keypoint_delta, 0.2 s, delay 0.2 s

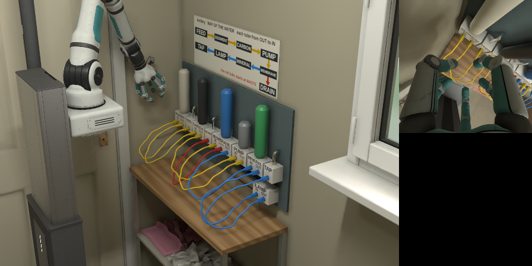R -204 780 2368, 37 90 22, 25 13 -96, 60, tips 0 -38 147, 36 -12 147, 22 31 146, -23 31 147, -37 -12 147. Base. Camera 1956, 0 38 93, 100 1 0

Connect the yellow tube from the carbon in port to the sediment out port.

done
